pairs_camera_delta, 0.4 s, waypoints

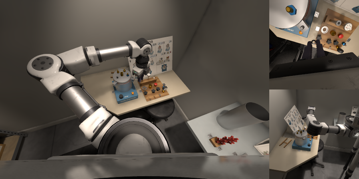R 39 -69 603, 0 57 82, 62 -64 45, 15. Base. Head -1 55. Camera 624, 0 -57 -82

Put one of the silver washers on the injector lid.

position x=-46 y=-28 z=-11 rotation rx=+0.0 ry=-7.3 rz=-10.5 grip=-15 | base forward=+0 left=+0 turn_left=+0.0 | head pan=-0.1 tilt=+0.0
